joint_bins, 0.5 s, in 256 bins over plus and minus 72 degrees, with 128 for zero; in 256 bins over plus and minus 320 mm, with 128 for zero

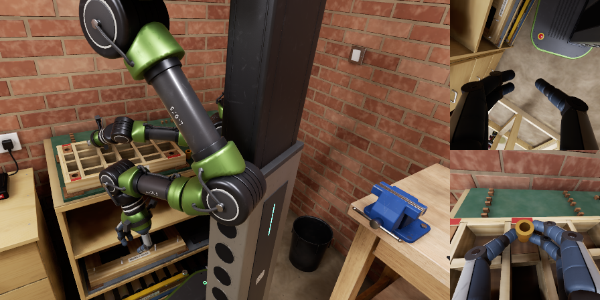R joints -41 6 87 -33 -38 141, 600 27 935, 77 -41 -49, -38 -91 16, 17, tips 0 -19 144, 12 18 147, -12 13 146. L joints 9 -48 128 0 -108 0, 133 229 834, 20 3 -98, -97 -15 -21, 32, tips 0 25 145, 12 -24 146, -12 -24 146. Torso joints 703. Base. Camera -417 563 1513, 51 -70 -49, -78 -62 7

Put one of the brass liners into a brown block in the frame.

130 129 134 141 121 120 75 128 124 128 128 132 128 128 134 128 128 128 128 128 128 128 65 128 128 128 128 128 128 128 128 128 128 128 128 128
